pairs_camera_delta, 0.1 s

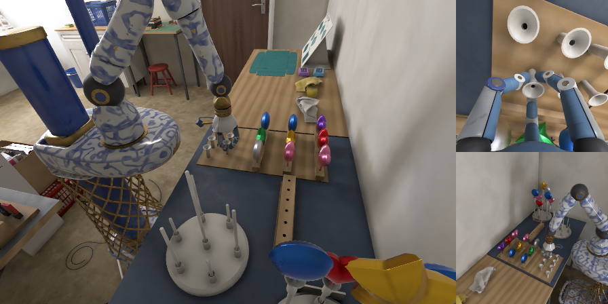R -4 -24 897, 8 76 64, 48 -59 64, 10, tips 0 -12 147, 12 7 148, -12 6 147. Base. Camera 600, -7 -76 -64

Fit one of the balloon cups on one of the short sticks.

position x=-2 y=-17 z=-17 rotation rx=-0.2 ry=+0.0 rz=+0.0 grip=-10 thumb thumb_x=+0 thumb_y=+7 thumb_z=-3 index index_x=-15 index_y=-7 index_z=-8 middle middle_x=+12 middle_y=-4 middle_z=-6 | base forward=+0 left=+0 turn_left=+0.0
